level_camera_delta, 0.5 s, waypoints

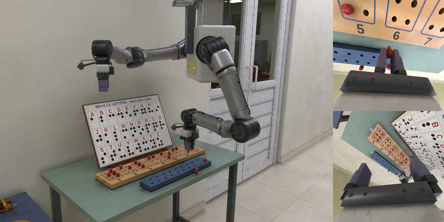R -283 184 1293, 0 100 0, -15 0 99, 94. L 124 525 1439, 0 100 0, 73 0 69, 14. Base. Camera 581, 0 22 98, 100 -1 0

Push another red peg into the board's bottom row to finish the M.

R499500501 L464509540500500500486 B500500500
